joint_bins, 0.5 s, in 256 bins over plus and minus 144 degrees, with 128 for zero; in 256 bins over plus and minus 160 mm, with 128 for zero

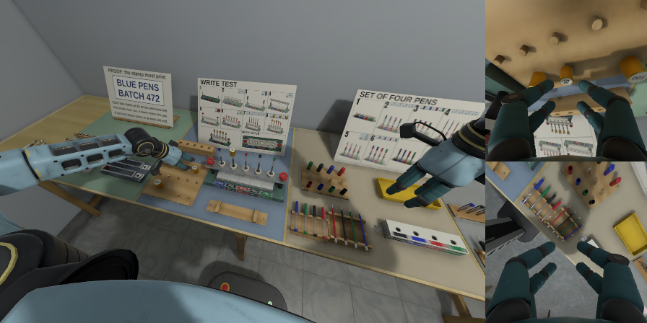R joints 142 67 -125 119 112 -94 87, 391 -278 258, 0 0 -100, 76 -65 0, 30, tips 19 -23 131, 19 23 131, -19 24 131, -19 -23 131. L joints 83 85 -105 111 -105 40 101, 490 365 49, 47 -17 -87, 34 94 0, 34, tips 19 25 131, 19 -25 131, -19 -25 131, -19 25 131. Torso joints 654. Base. Head 15 50. Camera 127 20 568, 62 17 -77, 26 -97 0

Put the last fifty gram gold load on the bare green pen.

128 128 128 128 128 128 128 69 128 128 128 128 128 128 128 128 128 128 128 128 127 128 128 128 127 127 129 80 128 128 128 128 128 128 128 128 128 128 128 128 128 128 128 128 128 128
